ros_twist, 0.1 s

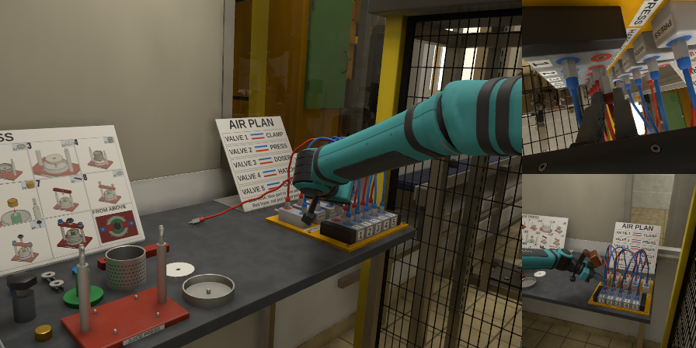R 570 -406 98, 19 -84 -50, 98 22 -1, 12. Base. Camera 70 540 402, 60 -76 -22, -78 -63 4

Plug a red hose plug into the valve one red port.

twist: {linear: {x: 0.000, y: 0.000, z: 0.000}, angular: {x: 0.00, y: 0.00, z: 0.00}}
gripper: {position: 0.000}
cmd_vel: {linear: {x: 0.000, y: 0.000}, angular: {z: 0.00}}
